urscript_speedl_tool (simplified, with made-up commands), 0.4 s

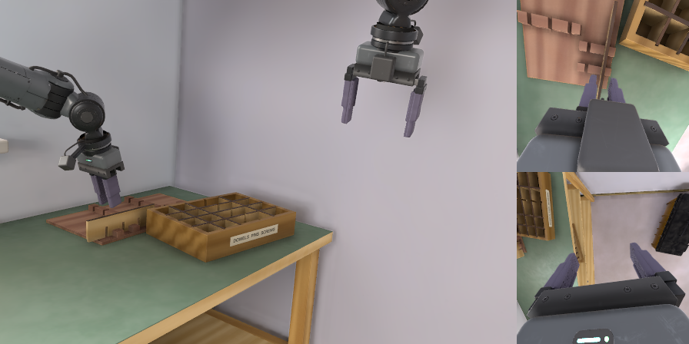R 205 84 829, 1 97 22, 90 9 -42, 94. L -310 332 1088, 17 96 24, 82 0 -57, 24. Base. Camera 420, 2 22 98, 100 -8 0

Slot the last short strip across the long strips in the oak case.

right: speedl(in_tool([0.000, 0.000, 0.000, 0.00, 0.00, 0.00]), a=5)
right: rq_move(0)
left: speedl(in_tool([0.000, -0.001, 0.007, 0.00, 0.00, 0.00]), a=5)
left: rq_move(190)
set_base([0.000, 0.000, 0.000])
